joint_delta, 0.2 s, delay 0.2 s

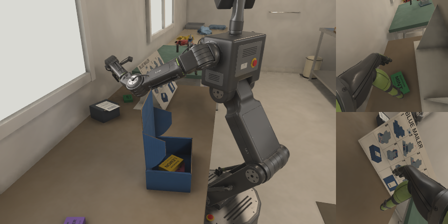R joints 88 41 -92 136 52 -69 41, 374 -48 963, 21 -14 -97, 55 84 0, 96, tips 15 -13 123, 21 106 124, 4 106 125, -13 107 121, -28 103 103. L joints 52 40 -35 68 82 -68 -15, 603 261 906, -10 -31 -94, -88 46 -6, 96, tips 15 13 123, 21 -104 125, 4 -106 125, -12 -107 121, -28 -104 102. Torso joints 415. Base. Camera -664 1045 1435, 67 -60 -44, -67 -74 0

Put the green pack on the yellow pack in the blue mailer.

Rt500500500i500501500m500500500r500500500l500500500 L474491499485495524471500t500500500i500498500m501499500r500501500l500500500 B500500500
